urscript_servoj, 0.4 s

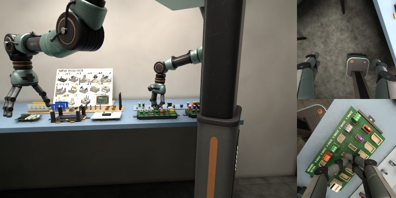R joints -27 20 101 21 -67 19, 281 -326 52, 10 5 -99, 96 -28 8, 0, tips 0 -4 143, 12 4 145, -12 2 146. L joints 24 0 69 0 -93 90, 546 238 155, 0 0 -100, 0 -100 0, 126, tips 0 75 145, 12 -74 147, -12 -74 147. Torso joints 936. Base. Camera -186 606 334, 48 -85 -21, -87 -49 -1
servoj([-0.4677, 0.3491, 1.7593, 0.3683, -1.1738, 0.3371]) # right
rq_move(255) # right
set_thumb([0.000, -0.004, 0.143]) # right
set_index([0.012, 0.004, 0.145]) # right
set_middle([-0.012, 0.002, 0.146]) # right
servoj([0.4184, 0.0003, 1.2000, -0.0008, -1.6193, 1.5707]) # left
rq_move(0) # left
set_thumb([0.000, 0.075, 0.145]) # left
set_index([0.012, -0.074, 0.147]) # left
set_middle([-0.012, -0.074, 0.147]) # left
set_torso([0.936])
set_base([0.000, 0.000, 0.0000])

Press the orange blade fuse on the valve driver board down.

servoj([-0.4890, 0.3815, 1.8323, 0.3834, -1.2217, 0.3748]) # right
set_thumb([0.000, -0.010, 0.143]) # right
set_index([0.012, 0.011, 0.145]) # right
set_middle([-0.012, 0.011, 0.146]) # right
servoj([0.4162, -0.0003, 1.2028, -0.0016, -1.6195, 1.5709]) # left
